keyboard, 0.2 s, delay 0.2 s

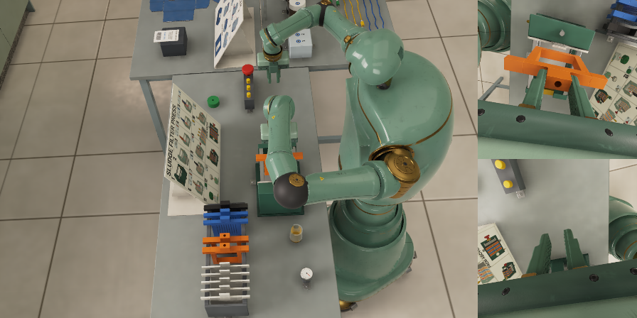R 33 1345 1315, 1 100 1, 100 -1 2, 20. L 35 1286 934, -1 100 0, -100 -1 -2, 32. Base. Camera 1584, -6 81 58, 100 7 0

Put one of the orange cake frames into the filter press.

L> a1 f24 w2 x10
